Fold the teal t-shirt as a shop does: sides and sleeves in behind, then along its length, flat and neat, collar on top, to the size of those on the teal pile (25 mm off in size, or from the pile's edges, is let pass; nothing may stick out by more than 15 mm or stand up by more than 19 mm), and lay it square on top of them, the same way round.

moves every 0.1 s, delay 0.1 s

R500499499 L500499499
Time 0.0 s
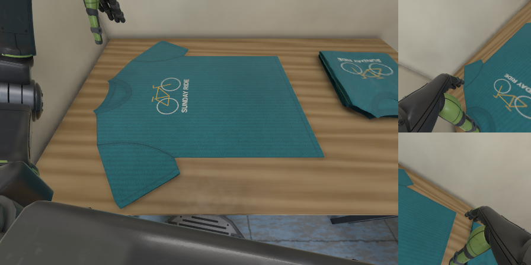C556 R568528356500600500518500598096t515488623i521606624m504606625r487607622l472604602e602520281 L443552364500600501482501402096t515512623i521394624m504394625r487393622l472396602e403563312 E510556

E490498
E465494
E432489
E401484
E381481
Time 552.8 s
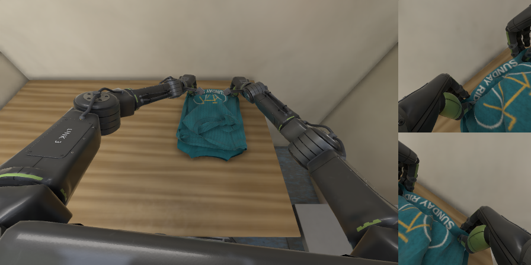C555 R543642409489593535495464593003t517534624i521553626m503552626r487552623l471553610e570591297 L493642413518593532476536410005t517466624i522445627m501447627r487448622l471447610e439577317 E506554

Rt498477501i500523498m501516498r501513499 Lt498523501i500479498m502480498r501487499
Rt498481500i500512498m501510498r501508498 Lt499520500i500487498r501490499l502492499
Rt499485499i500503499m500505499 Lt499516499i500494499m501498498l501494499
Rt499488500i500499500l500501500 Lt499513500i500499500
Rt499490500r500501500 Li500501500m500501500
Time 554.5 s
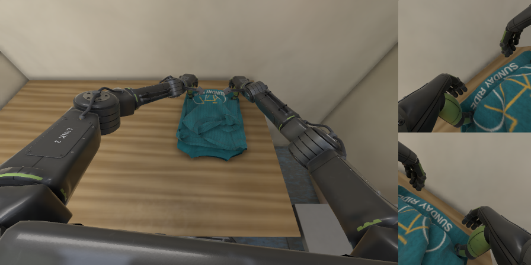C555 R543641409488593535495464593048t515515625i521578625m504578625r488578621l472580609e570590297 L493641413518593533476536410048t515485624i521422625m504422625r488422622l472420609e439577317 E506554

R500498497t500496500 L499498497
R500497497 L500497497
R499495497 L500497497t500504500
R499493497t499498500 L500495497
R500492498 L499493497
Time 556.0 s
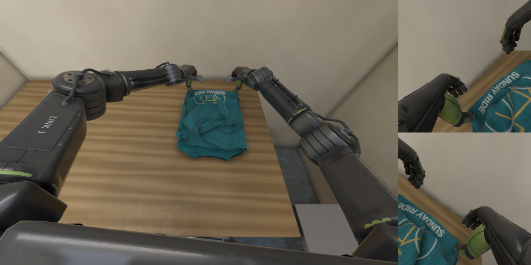C555 R544627407492596528493472596047t515516625i521578625m504578625r488578621l472580609e577584298 L492627411514596526474529408047t515484624i521422625m504422625r488422622l472420609e434561319 E506554

R502488483494499499500 L494489482494500503500
R503489479495500499500 L495489478495500502500
R502490475495500499500 L494490475495499501500
R502492472495500500500 L494491472495499501500
R502492470495500500500 L495493471495499501500
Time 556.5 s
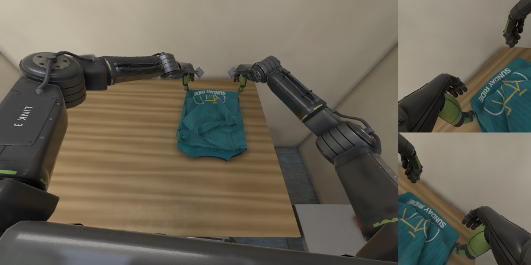C555 R546622396494598517492482598047t515516625i521578625m504578625r488578621l472580609e586584294 L489622400510598516474518405047t515484624i521422625m504422625r488422622l472420609e425554318 E506554

R503493469495500499500 L495494469495499502500
R502495469495499499500 L495495469495499502500e487487495
R501497469495499500500 L495497470495500501500e488488495
R501497470495500500500e515499491 L494498471496500501500
R500499471495500500500e514498492 L495499471496500501500
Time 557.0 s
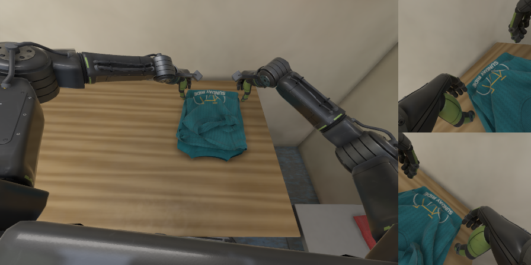C555 R546619379494599509492491599047t515516625i521578625m504578625r488578621l472580609e596585288 L486620384507599507475509404047t515484624i521422625m504422625r488422622l472420609e416548315 E506554

R500498472496500500500 L496498472496500501500
R500500471496500499500 L495499472496500501500
R500499471496499499500 L495499472496500501500
R500498471496499500500 L496499472496500501500
R500499471496500500500 L496499471497500501500e491496495
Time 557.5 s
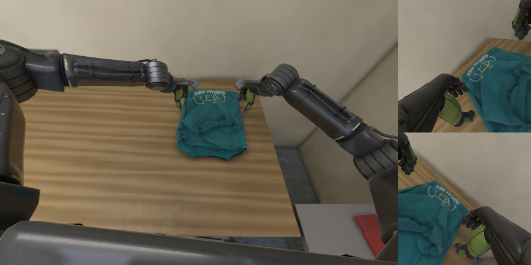C555 R546619364495600502491498600047t515516625i521578625m504578625r488578621l472580609e603585282 L483619369505600501475502403047t515484624i521422625m504422625r488422622l472420609e409546312 E506554

R500500472497500500500 L496499472497501501500e492495495
R500499474497500500500 L496500475497500501500e494496496
R500500476497500500500 L497500476497500501500
R500499480497500500500 L498499480497500500500
R500499483 L498499484
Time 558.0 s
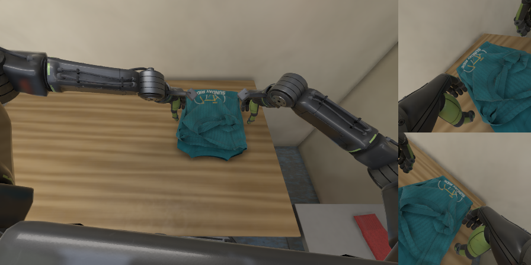C555 R546619350495600496491503600047t515516625i521578625m504578625r488578621l472580609e608586278 L481620355504600496475497403047t515484624i521422625m504422625r488422622l472420609e404544309 E506554

R500499487498499499500 L498499487498500500500
R500499491 L499499490
R499499494499500500500 L500499494
L500500497
hold
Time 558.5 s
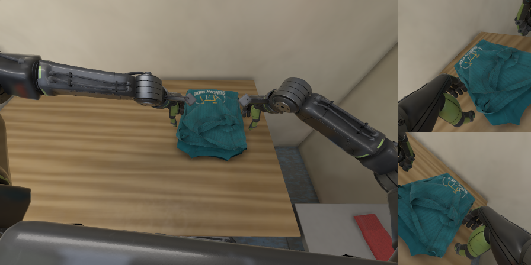C555 R546619345496600493491506599047t515516625i521578625m504578625r488578621l472580609e609585276 L480620350504600493475494403047t515484624i521422625m504422625r488422622l472420609e403544308 E506554

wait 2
R500499499
hold
R500499500 L500498499
L500498500
hold
R500499499 L500499499
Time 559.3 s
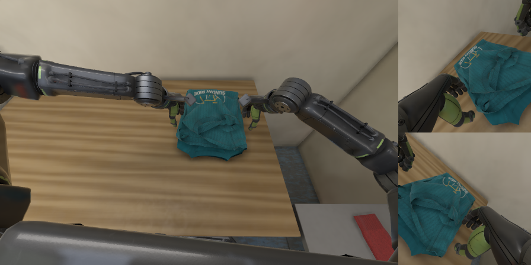C555 R546619345495600493491506599047t515516625i521578625m504578625r488578621l472580609e609585276 L480620350504600493475494403047t515484624i521422625m504422625r488422622l472420609e403544308 E506554

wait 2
R499500498 L500501498
R499502496 L501502497499501500500
R498505493499499500500 L503504495498501500500
R497507492498499501500 L504507494498501500500
R496509490498499501500 L504510494498501500500
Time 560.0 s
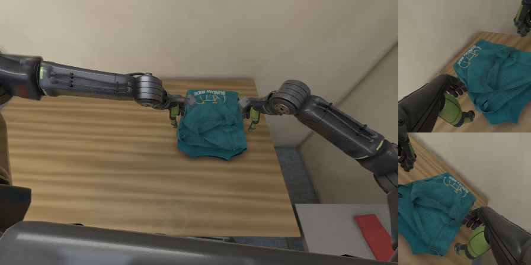C555 R545621343495600492490507599047t515516625i521578625m504578625r488578621l472580609e609587275 L481621349504600491474492404047t515484624i521422625m504422625r488422622l472420609e404545309 E506554

R496511489498499500500 L504511494497501500500
R495512489497499500500 L504512494497501500500
R495513490497498501500 L504513494497502500500
R496514492497498501500 L503513496497502500500e506505504
R498515492497499501500 L503514497497501500500e506504504
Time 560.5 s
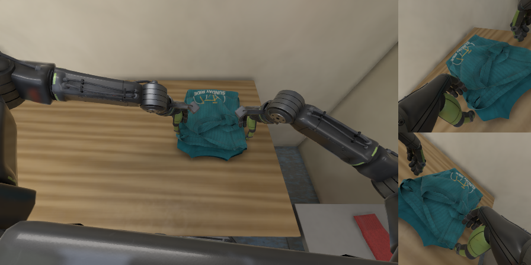C555 R543628338494599487487512598047t515516625i521578625m504578625r488578621l472580609e609589273 L483628346503599485471487405047t515484624i521422625m504422625r488422622l472420609e406549311 E506554

R498514493498499501500 L503514498498501500500e507507504
R498515494 L502515498e505508503
R498515495499500500500e498504498 L501514499
R498515496 L501513500500500500500
R499514497 L501512500
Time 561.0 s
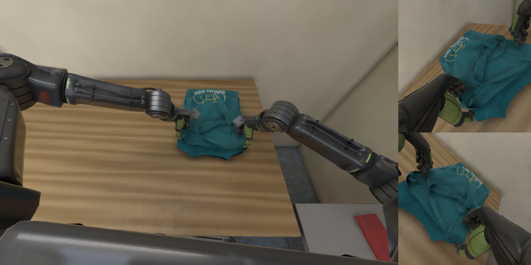C555 R542637335493598484486515598047t515516625i521578625m504578625r488578621l472580609e609592271 L484637346503598483470484406047t515484624i521422625m504422625r488422622l472420609e409552313 E506554

R499514496 L501512500
R500509498 L500509500
R500508498 L500507500
R500506499 L500505500
R499504500 L500504500
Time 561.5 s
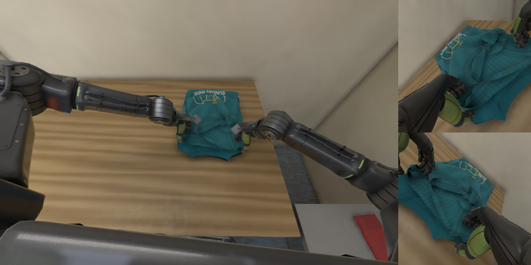C555 R542644334493598483486516598047t515516625i521578625m504578625r488578621l472580609e608595270 L485642346503598483470484406047t515484624i521422625m504423625r488422622l472420609e411556313 E506554

Lm500499501
Li500499501m500498501
R500500499m500501501 Lm500497502
Ri500500501
Rm500502501 Lm500496501
Li500498500m500496501
Lm500495501
L499500498i500497500
L499499496
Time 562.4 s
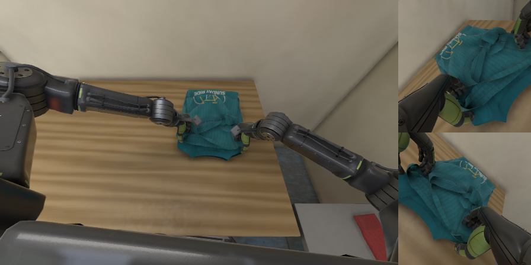C555 R542644335493598484486515598046t515516625i521577626m504577625r488578621l472580609e608595270 L485643347503599483470485406046t515484624i521423626m504424625r488422622l472420609e411556314 E506554

Rm500503501 L499500494m500495502
L500500492
Ri500501499 L501500490
L501501489i500501500m500499500
L501502488m500501500
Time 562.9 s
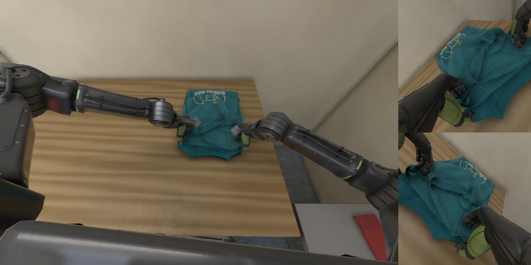C555 R542644335493598484486515598046t515516625i521577625m504577625r488578621l472580609e608595270 L485642344503599484470485406050t515484624i521420626m504418626r488422622l472420609e410557313 E506554

Ri500501500 L501502488i500502500m500503500
Rm501504501 L501502488m500504500
L501502489
L501502489m500504500
Rm500504501 L500502490
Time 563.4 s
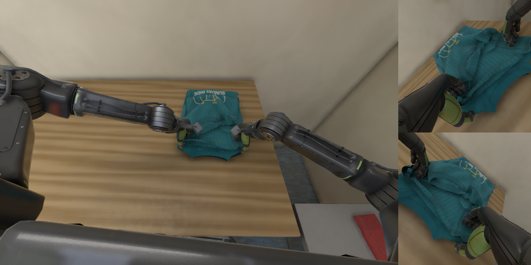C555 R542644335494598484486515598046t515516625i521578625m504577625r488578621l472580609e608595270 L486643340503599483470485406048t515484624i521422626m504420626r488422622l472420609e409558313 E506554

Ri500501501 L500501490m500502499
L500501490
L500501492
L500500494
Rm500504501 Lm501501500
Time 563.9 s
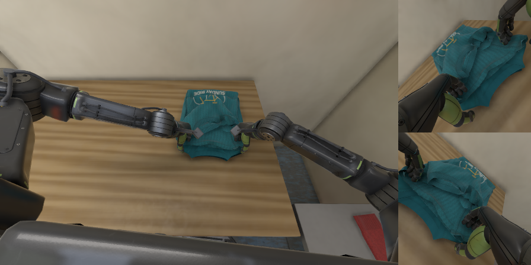C555 R542644335494598484486515598047t515516625i521578626m504577625r488578621l472580609e608595270 L486643335503599483470485406047t515484624i521422626m504423625r488422622l472420609e408559312 E506554

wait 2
L500500499
R499501499m499505502 Lm500500501
R498501499
R496500499i500501499
R495501499m500505501
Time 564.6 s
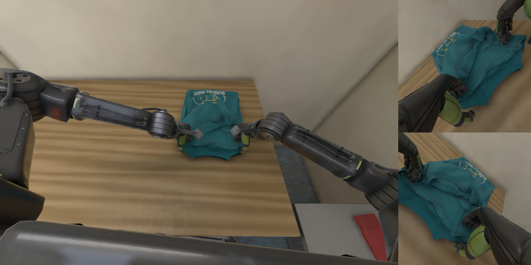C555 R541644335494599484486515598047t515516625i521578626m503578626r488578621l472580609e608595270 L486643335503599483470485406047t515484624i521422626m504423625r487421622l472420609e408559312 E506554

R493501500
R492501499i500499500m501505501
R492501499 Lm500499500
R492501499
R492501499m501504501
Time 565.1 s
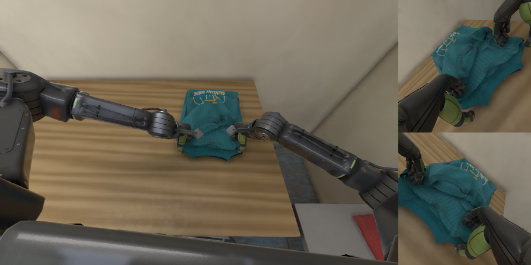C555 R538644335494599484487515598047t515516625i521578625m503578625r488578621l472580609e605596272 L486643335503599483470484406047t515484624i521422626m504423625r487421622l472420609e408559312 E506554

R492501499 Lr500501499
R493501499m501504501 Lm500499501
R494501499i500500501
Rm501504501 Lm500498501
hold
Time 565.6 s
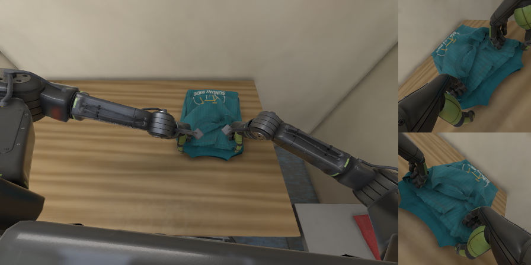C555 R535644336494599484487515598047t515516625i521578626m504579625r488578621l472580609e604597273 L486643335503599483470484406047t515484624i521422626m504423625r487422621l472420609e408559312 E506554

Lr500500501
Rm501503501
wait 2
R498498498 L500498499
R499494498i500500499 L499495499
R499490498m500502500 L499491499500500499500
R500485498 L499486498e497490499
R501482498m499498499 L499483498m500501500e496487499
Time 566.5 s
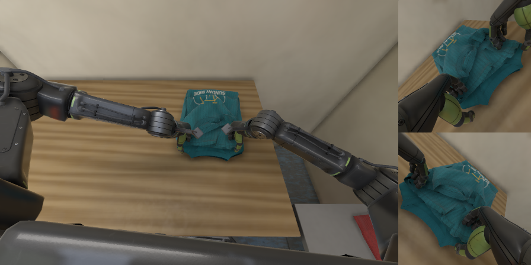C555 R535641335494598484486515598048t515516625i521577625m505581626r488578621l472580609e604596274 L486641335503598483470484406048t515484624i521422626m504421626r487422622l472420609e407556311 E506554

R503481499m499497500 L498482499m500501499e497487499
R503481500m500497500 L498482501500499500500
R503481502501500500500 L498482503501499500500
R504483505502501499500 L498484507502499500500
R504483508503501499500 L497484510503499500500
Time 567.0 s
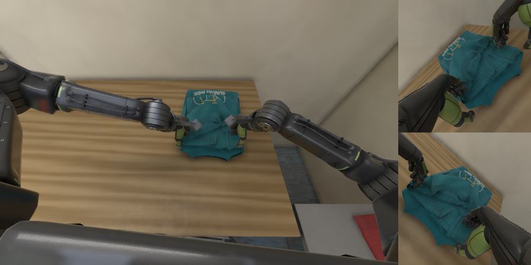C555 R537632336494599485486514598047t515516625i521577625m504578626r488578621l472580609e605592276 L485632336504599484471486405047t515484624i521422626m504422625r487422622l472420609e405551310 E506554

R504484511 L497485513503499500500
R506485514502501500500 L498485516502499500500
R507486517503501499500 L498486520502499500500
R507487519503501499500 L498487521503499500500
R506489520 L498489522e505493502
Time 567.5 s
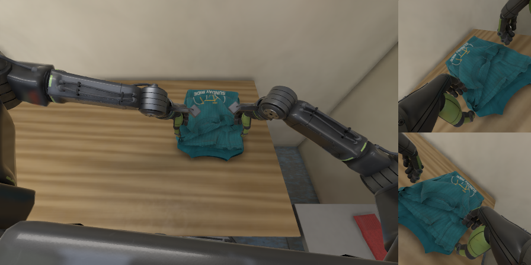C555 R540624344495599489488510599046t515516625i521577625m504578626r488578621l472580609e605588279 L484624345504599488473490404047t515484624i521422626m504422625r487422622l472420609e405547310 E506554

R506492519502501500500 L498491522502499501500e506493503
R505493517 L498493520e506496503
R505495514502501500500 L498494516502500500500e502498501
R504496510e499494505 L498495512
R502497507501500499500e499495504 L499497507501499500500
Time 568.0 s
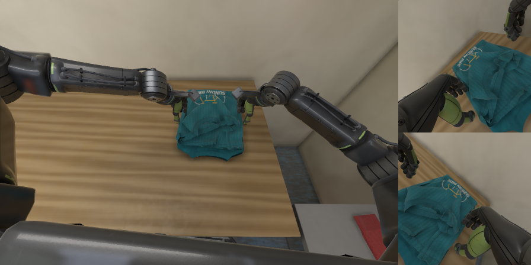C555 R543621353495600492490507599046t515516625i521577625m504578626r488578621l472580609e603586282 L483620356504600492473493404047t515484624i521422626m504422625r487422622l472420609e407545310 E506554

R501498503 L499498503
hold
hold
L500499499
Rt500494500i500506501m500506500r500506500l500506500
R499499501t500486500i500514501m500514500r500514500l501511499 L500500499501500500500
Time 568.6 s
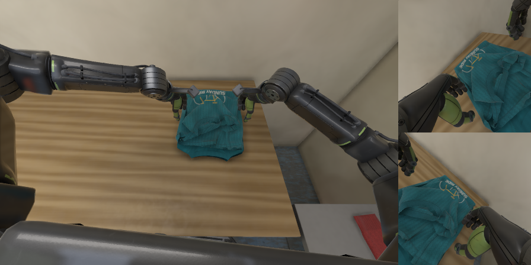C555 R544620355496600493490507599047t515516625i521578625m504578626r487579621l472581609e603585282 L482620358504600492474493404047t515484624i521422626m504422625r487422622l472420609e407545311 E506554

R498499503499500500500
R496499505497500500500i500507499 L499500499502500499500
R495499507496500500500l500503499 L498500499503500498500
R495499509495500500500 L498500499503500498500
R493499510494500500500 L498500499504500499500
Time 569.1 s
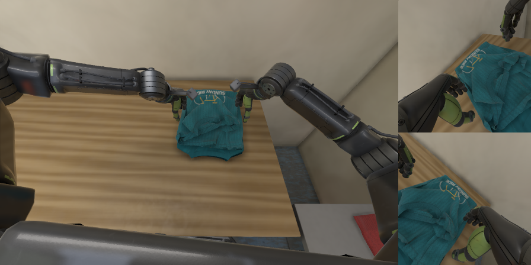C555 R542620359495599487490513599074t515502625i521591625m504591626r487592621l473593608e599584287 L482621358506600496474498403047t515484624i521422626m504422625r487422622l472420609e405546310 E506554

R492499510494500500500 L499500499504500499500
R492499509494500500500 L499500498504500498500
R492499508493499499500 L498500499504500498500
R492500507493499500500 L498501499504500498500
R492500505495500500500 L499501499504500499500
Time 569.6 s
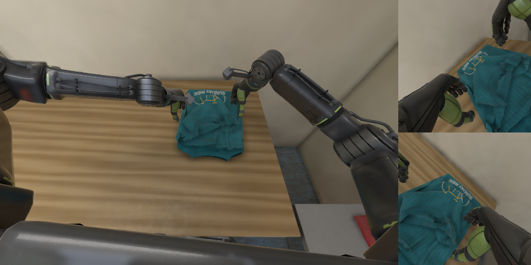C555 R537620363496596474489526596074t515502624i521592625m504591626r487592621l473594608e590581294 L481621358509600504475506403047t515484624i521422626m504422625r487422622l472420609e403549308 E506554

R491502503496500500500 L499501499504499499500
R491509502 L498500499504499498500
R491517501 L498500499504500498500
R492520500 L499500498504500499500
R495517499 L499501498504500499500
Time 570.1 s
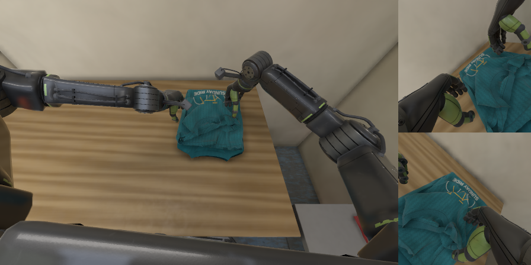C555 R533627365496595470489529595074t515502624i521592625m504591626r487592621l473594608e584583296 L480622358511599511476513404047t515484624i521422626m504422625r487422622l472420609e400552307 E506554

R497515497 L499501499504500499500
R498511496 L499500499503500499500
R499507496 L499500499502500499500
R500504497
L500499499501500500500
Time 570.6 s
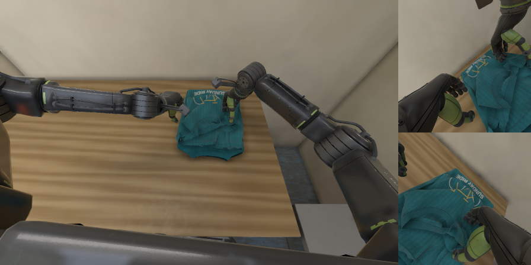C555 R531633364496595470489529595074t515502624i521592625m504591626r487592621l473594608e584586295 L480623359513598516476518405047t515484624i521422626m504422625r487422622l472420609e399554306 E506554

R501500499
hold
hold
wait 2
R500499497
R500501496 L501499499
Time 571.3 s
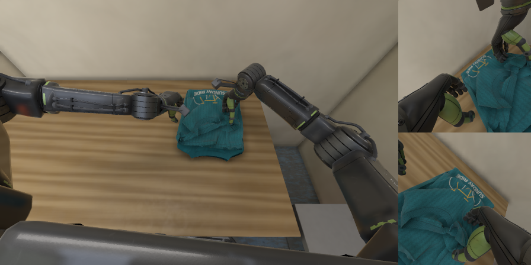C555 R531633364496595470489529595074t515502624i521592625m504592626r487592621l473594608e584587295 L479623359513598516476519405047t515484624i521422626m504422625r487422622l472420609e399554306 E506554

R500503494
R501504492500500499500
R501503489
R501503488
R500502487
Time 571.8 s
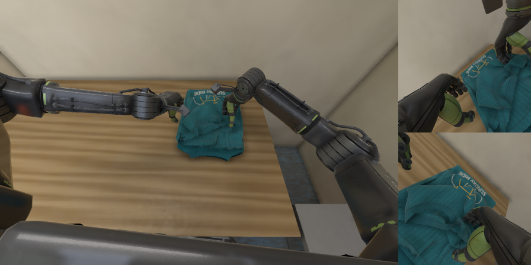C555 R531636360497595470489529595075t515502624i521592625m504592626r487592621l473594608e586589293 L480623359513598516476519405047t515484624i521422626m504422625r487422622l472420609e399554306 E506554

R500501486
R501501486
R502500485e509500495
R502500485
R503499486m500499499
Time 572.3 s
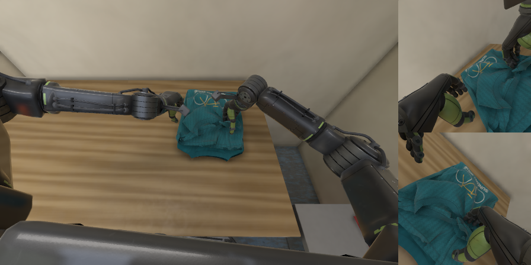C555 R532636352496595471489529595075t515502624i521592625m504592626r488592621l473594608e591590289 L480623359513598516476519405047t515484624i521422626m504422625r487422622l472420609e399554306 E506554

R502500486499500500500
R502500486
R502500486
R503500486
R503500487m500501501
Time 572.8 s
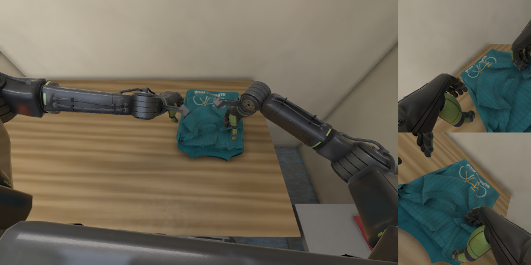C555 R533637345497595470489530595074t515502624i521592625m504591625r488592621l473594608e595591286 L480623359513598516476519405047t515484624i521422626m504422625r487422622l472420609e399554306 E506554

R502499488
R502499491
R502499494
hold
hold
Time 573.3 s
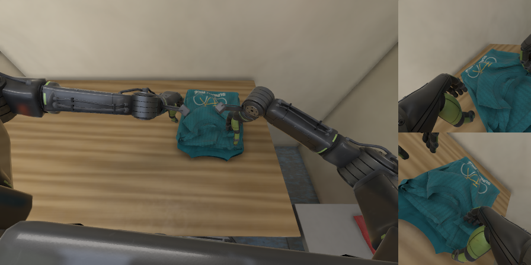C555 R533637341497595470489530595075t515502624i521592625m504592626r488592621l473594608e597592284 L480623359513598516476519405047t515484624i521422626m504422625r487422622l472420609e399554306 E506554

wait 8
R500497498501500500500t500505500i500493501m500494500r500494500l500496501
R500495498502500500500t500511500i500487501m500488500r500488500l500490502 L501499498
R501493498504500501500t500511500i500488500m500488500r500488500l500492501 L501498497
R502490498505500501500t501500500i500501500m500500499r500495500l500495500 L502498496
R502488498506501501500t501512499i500496499m500497499r500495500l500494500 L502498496
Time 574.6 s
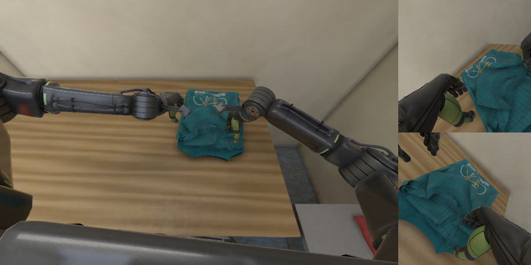C555 R533635341496596474489526596053t515512625i521579626m504581626r488580621l473584609e598592283 L480623358513598516476519405047t515484624i521422626m504422625r487422622l472420609e399554306 E506554

R503487498507501501500t500503500i500497500m500497500r500498500l500497500 L503499495499500501500
R503488498508500501500t500503500 L503499495
R505489498509500501500t500513498i500492499m500496499r500495500l500495500 L503498495
R505489498510501501500t499500500i500500499m500499500r500501500l499500500 L502498495499500500500
R506489498510501501500t500497500i500502500r500501500l500501500 L502499495
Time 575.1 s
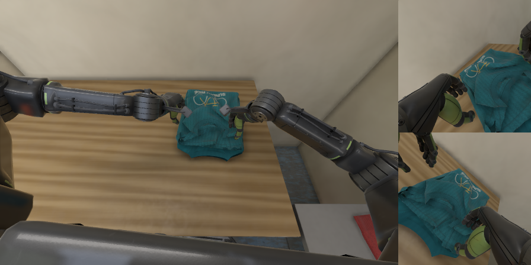C555 R535629341494599486490513599042t515519624i521575625m504578625r488577621l473579609e602591280 L481623357512598515476518405047t515484624i521422626m504422625r487422622l472420609e399554307 E506554

R507490499509501501500 L502499496
R509491499509501501500t500497500 L502499496500500501500e504497503
R509491499509501501500 L502498496e504495503
R509492500508500501500 L502498496499500500500
R508494499507500501500 L502499495
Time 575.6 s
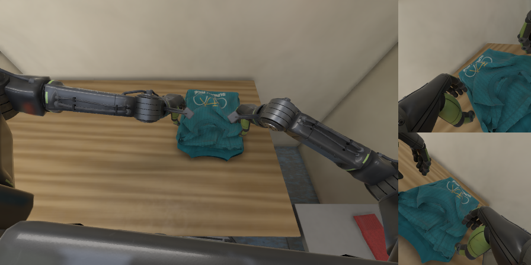C555 R539624342493600506491493599046t515516624i521577625m504578625r488578621l473580609e609591272 L482622355511598514476516404047t515484624i521422626m504422625r487422622l472420609e400553307 E506554

R507495499506500501500 L502499496
R505496499504500500500 L501499497500500501500
R503498500503501500500 L501499498
R501499500
R500499499
